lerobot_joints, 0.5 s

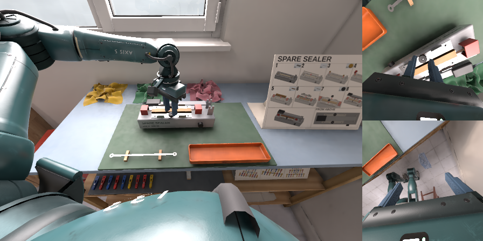R joints 143 70 -107 109 -61 115 -137, 337 -341 305, 0 1 -100, 0 -100 -1, 110. L joints 111 41 -112 101 -76 80 -148, 463 182 105, 0 0 -100, 41 91 0, 30. Torso joints 246. Base. Head 18 45. Camera 107 25 436, 67 22 -71, 31 -95 0
{"right_j1.pos": 143.1, "right_j2.pos": 69.7, "right_j3.pos": -106.9, "right_j4.pos": 109.1, "right_j5.pos": -60.6, "right_j6.pos": 114.8, "right_j7.pos": -136.6, "right_grip.pos": 100, "left_j1.pos": 111.2, "left_j2.pos": 40.8, "left_j3.pos": -111.9, "left_j4.pos": 101.4, "left_j5.pos": -75.7, "left_j6.pos": 79.5, "left_j7.pos": -147.8, "left_grip.pos": 27, "t1.pos": 245.6, "forward.pos": 0.0, "left.pos": 0.0, "turn_left.pos": 0.0, "pan.pos": 17.9, "tilt.pos": 44.9}

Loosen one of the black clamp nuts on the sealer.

{"right_j1.pos": 143.1, "right_j2.pos": 69.7, "right_j3.pos": -106.9, "right_j4.pos": 109.1, "right_j5.pos": -60.6, "right_j6.pos": 114.8, "right_j7.pos": -136.6, "right_grip.pos": 100, "left_j1.pos": 110.0, "left_j2.pos": 40.7, "left_j3.pos": -112.4, "left_j4.pos": 101.4, "left_j5.pos": -76.8, "left_j6.pos": 78.4, "left_j7.pos": -147.7, "left_grip.pos": 27, "t1.pos": 245.6, "forward.pos": -0.1, "left.pos": 0.1, "turn_left.pos": 0.0, "pan.pos": 17.9, "tilt.pos": 44.9}
